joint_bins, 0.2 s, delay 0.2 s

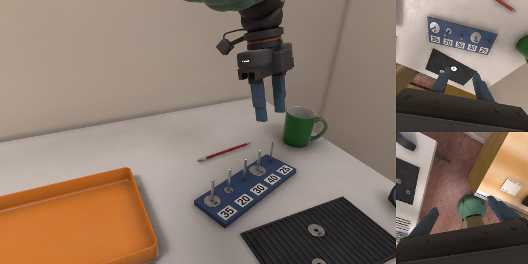R joints 107 27 -83 109 -71 98 -96, 640 38 303, 0 0 -100, 0 -100 0, 110. L joints -42 128 28 84 135 -76 81, 801 536 198, -8 -24 -97, 95 -31 0, 50. Torso joints 533. Camera 283 407 441, 76 43 -49, 49 -87 0

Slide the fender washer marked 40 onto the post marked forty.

done
